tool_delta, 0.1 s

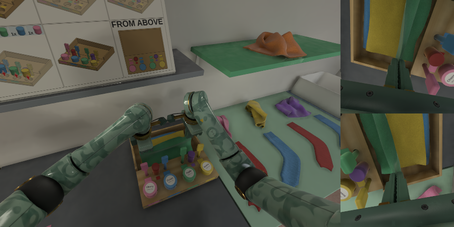R 80 491 397, -4 99 13, -34 -14 93, 2. L -104 491 325, -5 99 12, 35 13 -93, 2. Base. Head -12 42. Camera 598, 0 67 74, 100 0 0

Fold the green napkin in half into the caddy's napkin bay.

R501509509502500500498 L500490510498500500501 B500500500
